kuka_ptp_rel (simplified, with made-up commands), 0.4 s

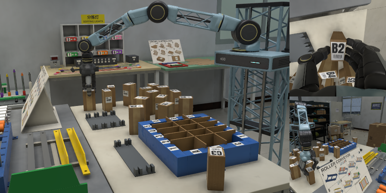R joints 41 71 -6 48 7 61 73, 726 -622 121, 0 0 -100, -48 -88 0, 40, tips 0 -32 175, 30 31 178, 0 31 178, -30 31 178. Torso joints 586. Camera 1575 1032 548, -59 -77 -25, -79 61 -2

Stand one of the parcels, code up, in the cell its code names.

PTP_REL {A1 -0.65, A2 -6.09, A3 -0.55, A4 2.52, A5 0.06, A6 3.61, A7 0.17}
GRIP(24.0)
SET_thumb({thumb_x 0.0, thumb_y 2.0, thumb_z 0.7})
SET_index({index_x 0.0, index_y -2.7, index_z 0.0})
SET_middle({middle_x 0.0, middle_y -2.7, middle_z 0.0})
SET_ring({ring_x 0.0, ring_y -2.7, ring_z 0.0})
